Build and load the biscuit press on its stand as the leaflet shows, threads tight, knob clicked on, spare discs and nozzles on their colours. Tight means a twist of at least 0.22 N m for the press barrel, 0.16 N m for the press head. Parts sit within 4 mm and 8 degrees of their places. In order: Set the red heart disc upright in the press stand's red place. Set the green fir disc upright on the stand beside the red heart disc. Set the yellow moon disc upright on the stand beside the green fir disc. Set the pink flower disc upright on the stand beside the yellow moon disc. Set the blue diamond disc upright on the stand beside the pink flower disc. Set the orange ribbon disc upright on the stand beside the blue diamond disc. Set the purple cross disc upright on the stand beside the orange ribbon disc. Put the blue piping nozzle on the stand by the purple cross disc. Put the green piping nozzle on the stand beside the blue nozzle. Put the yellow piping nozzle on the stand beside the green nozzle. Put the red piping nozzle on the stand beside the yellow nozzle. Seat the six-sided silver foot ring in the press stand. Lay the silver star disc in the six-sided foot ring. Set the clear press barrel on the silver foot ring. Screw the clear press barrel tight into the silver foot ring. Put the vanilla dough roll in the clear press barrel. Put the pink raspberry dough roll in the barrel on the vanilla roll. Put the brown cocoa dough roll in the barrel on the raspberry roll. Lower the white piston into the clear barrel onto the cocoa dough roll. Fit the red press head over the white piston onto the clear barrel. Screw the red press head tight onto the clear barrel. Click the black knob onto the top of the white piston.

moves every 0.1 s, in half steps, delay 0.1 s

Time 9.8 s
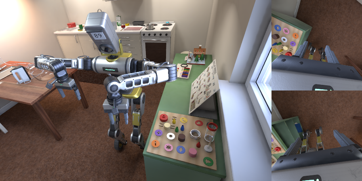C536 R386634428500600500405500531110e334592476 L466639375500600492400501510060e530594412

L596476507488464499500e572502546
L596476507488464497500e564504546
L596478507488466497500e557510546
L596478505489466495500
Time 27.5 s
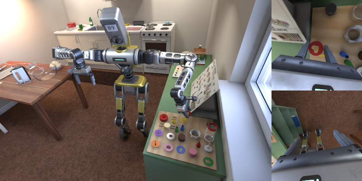C536 R400634465500600500404500528110e346592511 L571692435545589506454529416050e583619489

L468504539515510500500
L484502520
hold
hold
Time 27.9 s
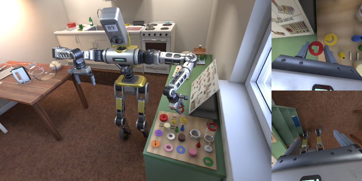C536 R400634465500600500404500528110e346592511 L563692444547588511447538424050e583620489

hold
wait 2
L499502498
hold
hold
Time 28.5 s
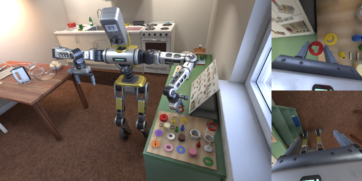C536 R400634465500600500404500528110e346592512 L563692444547588511447538424050e583620488

hold
B496500499
B484500495
B469500490
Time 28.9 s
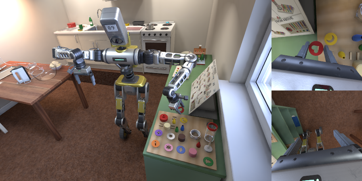C536 R400634465500600500404500529110e346592512 L563693444547588511447538424050e583620489

B460500488
B463500490
B477501494
hold
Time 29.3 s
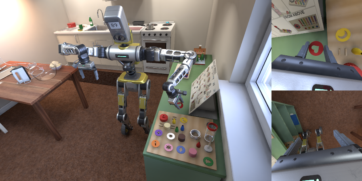C536 R402634482500600500405500531110e350592530 L564692456547588510445537425050e585620499

hold
hold
hold
hold
